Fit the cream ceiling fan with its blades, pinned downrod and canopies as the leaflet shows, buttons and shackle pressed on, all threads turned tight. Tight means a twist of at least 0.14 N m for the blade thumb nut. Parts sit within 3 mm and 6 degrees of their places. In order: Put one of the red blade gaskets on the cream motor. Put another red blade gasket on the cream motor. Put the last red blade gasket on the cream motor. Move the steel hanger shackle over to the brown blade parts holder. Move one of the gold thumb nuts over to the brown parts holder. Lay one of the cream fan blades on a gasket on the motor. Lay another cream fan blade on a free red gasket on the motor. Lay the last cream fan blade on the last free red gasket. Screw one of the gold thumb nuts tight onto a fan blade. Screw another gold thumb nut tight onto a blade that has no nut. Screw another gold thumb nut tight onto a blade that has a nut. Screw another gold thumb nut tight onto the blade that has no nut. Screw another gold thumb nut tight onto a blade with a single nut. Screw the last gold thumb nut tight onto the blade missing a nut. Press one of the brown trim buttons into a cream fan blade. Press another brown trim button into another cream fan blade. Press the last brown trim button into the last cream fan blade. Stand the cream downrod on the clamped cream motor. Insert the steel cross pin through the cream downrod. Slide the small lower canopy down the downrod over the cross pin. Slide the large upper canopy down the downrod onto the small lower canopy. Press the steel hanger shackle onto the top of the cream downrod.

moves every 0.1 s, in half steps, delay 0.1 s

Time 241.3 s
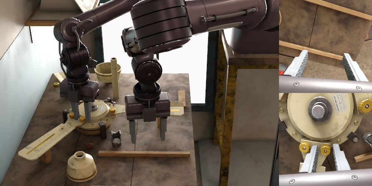C530 R452697548500600500594500467028e508610592 L503681496500600501599500512068e511573434

Re496516503 Le505514498
Re496518503 Le506516497
Re494512503 Le507518495
Re488502505 Le507520495
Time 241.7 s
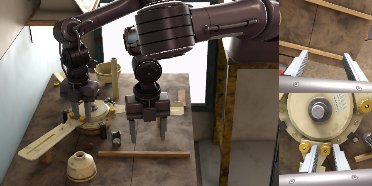C530 R452696548500600500594500467028e507614594 L503681496500600501599500512068e513576432

Re487498507 Le508520498
Re489498503 Le506520497
Re492498502 Le506518497
Re496498500 L501500503e505514498
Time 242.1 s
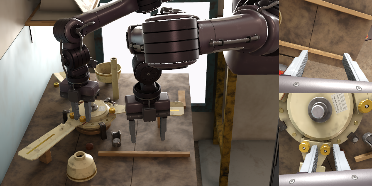C530 R452697548500600500594500467028e505615597 L503681496499600501599500512068e515580431

R504500502e496502498 Le503512499
L504500502
hold
hold
